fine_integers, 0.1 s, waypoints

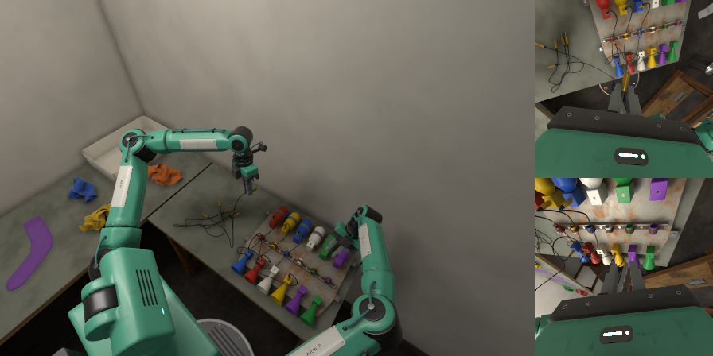R 660 -169 195, -48 21 -85, 14 -94 -32, 22. L 544 166 388, -13 -24 -96, -21 -94 27, 10. Base. Camera 154 -285 1145, 48 44 -76, 69 -73 1
66021,-16913,19511,-27618,-3112,6878,2191,54392,16644,38767,28591,-3272,-1426,952,0,0,0

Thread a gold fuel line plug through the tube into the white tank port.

66018,-16886,19529,-27605,-3113,6878,2191,55338,11515,34640,28465,-3405,-1669,0,1,-4,4
